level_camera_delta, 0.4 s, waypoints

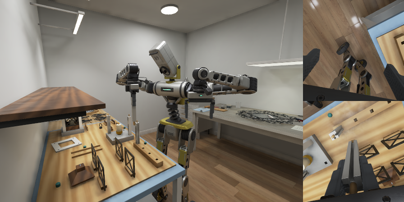R -111 156 823, 0 100 0, 32 0 -95, 22. L 237 194 675, 0 100 0, -99 0 12, 110. Base. Camera 486, 0 17 99, 100 1 0

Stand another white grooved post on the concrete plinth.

R500500500500500500478 L500500500 B500500384
